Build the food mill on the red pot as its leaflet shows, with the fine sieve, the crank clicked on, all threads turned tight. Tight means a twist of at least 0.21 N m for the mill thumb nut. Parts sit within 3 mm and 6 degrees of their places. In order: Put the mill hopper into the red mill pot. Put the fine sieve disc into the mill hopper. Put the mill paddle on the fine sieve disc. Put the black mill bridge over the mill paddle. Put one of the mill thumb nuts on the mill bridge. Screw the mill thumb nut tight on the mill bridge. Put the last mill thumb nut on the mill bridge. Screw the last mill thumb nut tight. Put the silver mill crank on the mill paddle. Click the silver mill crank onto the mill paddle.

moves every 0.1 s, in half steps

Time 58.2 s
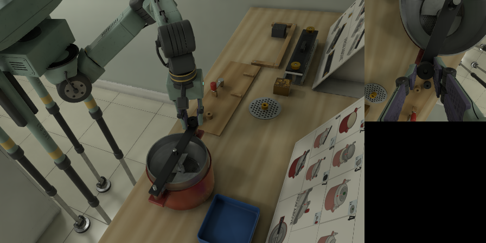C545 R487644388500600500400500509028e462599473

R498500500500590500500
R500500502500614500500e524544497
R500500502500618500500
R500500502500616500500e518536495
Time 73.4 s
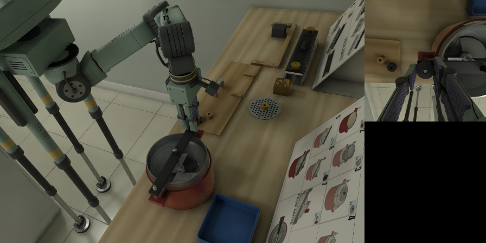C545 R487644388500600500453500412029e468612471

R498500500
hold
hold
R498498500500502500510
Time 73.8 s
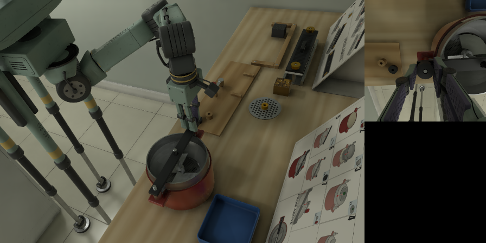C545 R487644388500600500449500414028e468611471

R498498500500502500508
hold
hold
hold
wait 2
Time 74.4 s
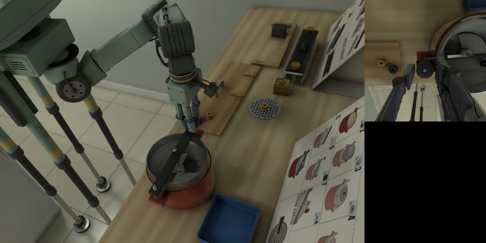C545 R487644388500600500449500414036e468611471

R500472506494492496500
R497444514488484494500e481476529
R495438522480478489500e474478547
R495456528478474489500e472490559
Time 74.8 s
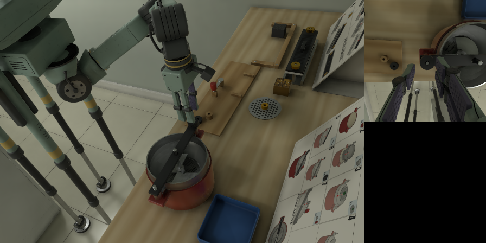C545 R487636390505600493457496410036e465608476

R495472534476472489500e469502569
R492480542476470489505
R490488550476470489500
R490498556474472491500
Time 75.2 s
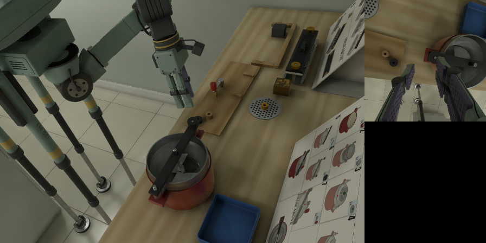C545 R485631398516596478475483405041e458610492

R490508556474472491500
R490514556474472493500e446548584
R490520556474472493500e441552582
R490526556472474493500
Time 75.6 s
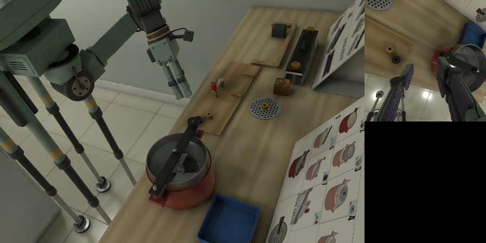C545 R483634410528590466492466406041e447620509

R490532554472474493500
R490536552472474493500
R490542552472474495500
R490546552472474499500
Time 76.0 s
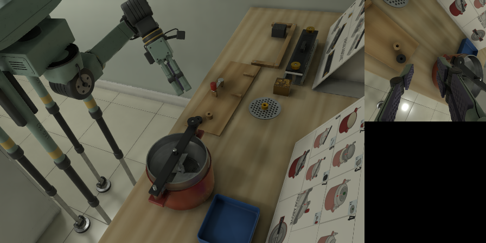C545 R481641420540580455507448415041e433638523

R490550556474474505500e414594542
R488550556478474511500
R491532536488484509500
R497514514
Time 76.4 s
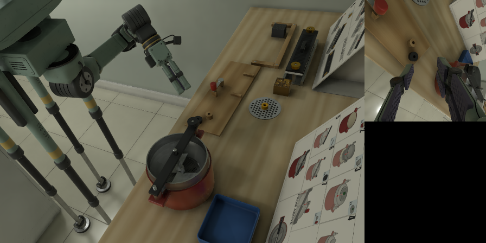C545 R478650430544574449523436427041e418654529

hold
R500500500
R500502498502500502500
R508512490512500510500
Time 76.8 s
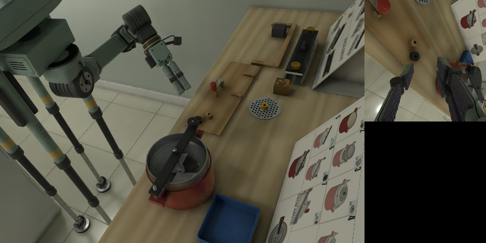C545 R478650431544575450523437426041e418654529

R519524481523500519500
R523532475529500525500
R523534473531500527500
R523532473531500525500e578424451
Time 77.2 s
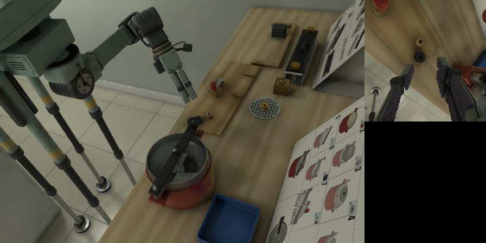C545 R483656426530588465532455416041e432640523

R521530475531500525500e572428447
R521532477531500525500e571438439
R517534481529500525500e565454437
R513538485529500525500e559466438
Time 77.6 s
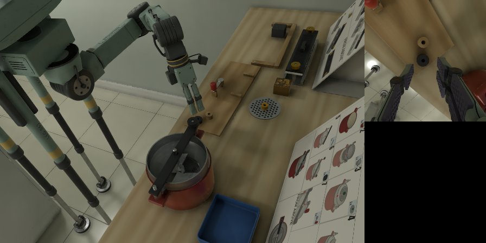C545 R487663421513598485538481409041e447628511

R508540490527500523500e550476442
R504548494521500517500e536492459
R502552498512500508500
R500544500
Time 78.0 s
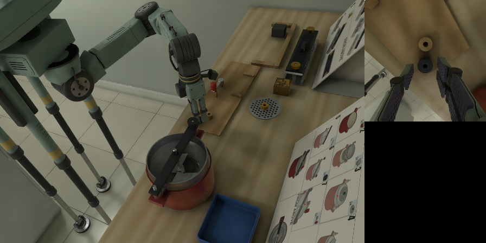C545 R488672420500600500539500408041e455626503

R500528500500500500460
R500512500500500500460
R500506500500500500460
R500502500500500500462
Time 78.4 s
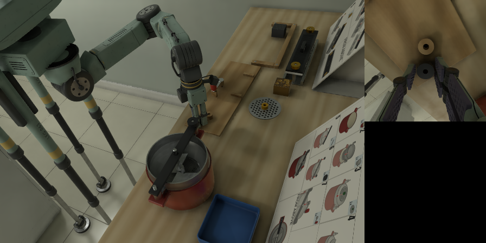C545 R488676420499600500539500408030e455628503

hold
hold
hold
hold
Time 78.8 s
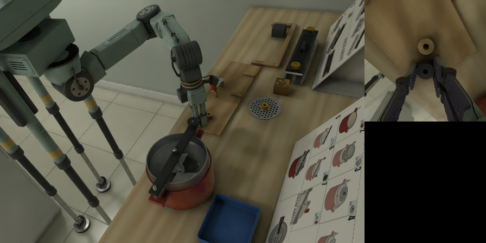C545 R488676420499600500539500408028e455628503

R500480500
R500456498500498500500
R500434498500486500500e496458494
R498424498500474500500e494448490
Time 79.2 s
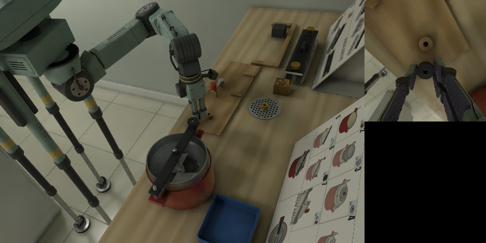C545 R488669420500600500542500409028e455624502

R498420496500466500500e492446490
R496424492500462500500e495448484
R497426486500460500500e497446478
R495428478500460500500e497444474
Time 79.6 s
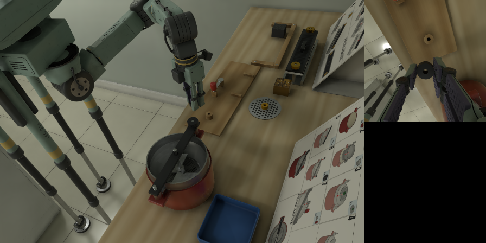C545 R488653418500600500564500423028e454613499

R491434470500460500500
R489438464500460500500
R488442457500460500500
R488450451500462500500e500450458
